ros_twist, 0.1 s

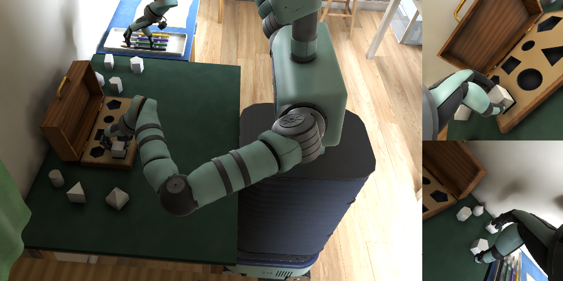R 571 -289 967, 0 0 -100, 100 0 0, 70, tips 13 -2 104, 17 81 105, 4 80 105. L 579 107 868, 0 1 -100, -100 3 0, 31, tips 13 -17 104, 18 -60 105, 3 -60 106. Base. Camera 299 790 1728, -1 -65 -76, -100 -5 5

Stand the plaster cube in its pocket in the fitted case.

right_twist: {linear: {x: 0.000, y: 0.000, z: 0.000}, angular: {x: 0.00, y: 0.00, z: 0.00}}
right_gripper: {position: 0.070}
right_thumb: {thumb_x: 0.000, thumb_y: 0.000, thumb_z: 0.000}
right_index: {index_x: 0.000, index_y: 0.000, index_z: 0.000}
right_middle: {middle_x: 0.000, middle_y: 0.000, middle_z: 0.000}
left_twist: {linear: {x: 0.001, y: 0.000, z: -0.014}, angular: {x: 0.00, y: 0.00, z: 0.00}}
left_gripper: {position: 0.017}
left_thumb: {thumb_x: 0.000, thumb_y: 0.000, thumb_z: 0.000}
left_index: {index_x: 0.000, index_y: 0.000, index_z: 0.000}
left_middle: {middle_x: 0.000, middle_y: 0.000, middle_z: 0.000}
cmd_vel: {linear: {x: 0.000, y: 0.000}, angular: {z: 0.00}}
